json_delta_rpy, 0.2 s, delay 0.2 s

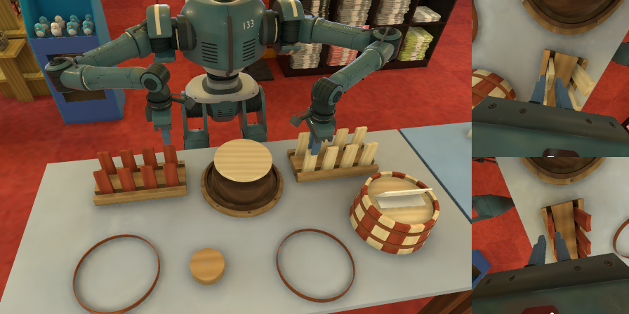R 346 -227 158, -1 1 -100, 100 -1 -1, 19. L 432 216 129, -1 0 -100, -100 1 1, 19. Base. Camera 1133 -154 830, -70 13 -70, 17 99 1

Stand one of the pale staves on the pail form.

{}
